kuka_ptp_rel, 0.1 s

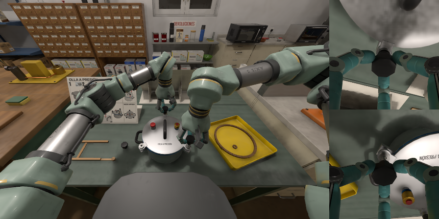R joints 114 30 -102 130 -102 92 -164, 350 -102 190, 0 0 -100, 60 80 0, 30, tips 0 -23 146, 20 11 146, -20 12 146. L joints 87 7 -74 73 -146 131 157, 555 -3 168, 0 0 -100, -76 65 0, 30, tips 0 22 146, 20 -12 146, -20 -12 146. Torso joints 329. Base. Head 0 42. Camera 110 -1 570, 74 0 -68, 0 -100 0

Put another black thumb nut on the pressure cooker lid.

R: PTP_REL {A1 -0.39, A2 -0.07, A3 -0.26, A4 0.13, A5 -0.48, A6 -0.26, A7 0.33}
R: GRIP(15.0)
L: GRIP(14.9)
